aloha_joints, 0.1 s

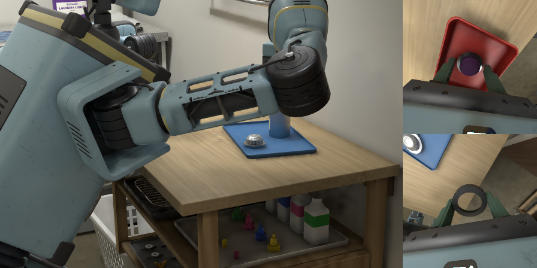R joints 144 49 -81 106 -71 108 -151, 480 -243 179, -1 0 -100, 53 -85 -1, 65. L joints 143 65 -101 141 -82 87 -12, 357 253 27, -1 -1 -100, -100 -6 1, 61. Torso joints 266. Base. Camera -386 -1380 543, 47 83 -30, 87 -50 -2
[2.491, 1.142, -1.766, 2.454, -1.425, 1.518, -0.213, 0.56, 2.515, 0.848, -1.420, 1.842, -1.239, 1.886, -2.640, 0.59, 0.266, 0.000, 0.000, 0.000]

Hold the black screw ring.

[2.491, 1.140, -1.766, 2.455, -1.427, 1.520, -0.210, 0.60, 2.516, 0.848, -1.420, 1.842, -1.239, 1.886, -2.640, 0.50, 0.266, 0.000, 0.000, 0.000]
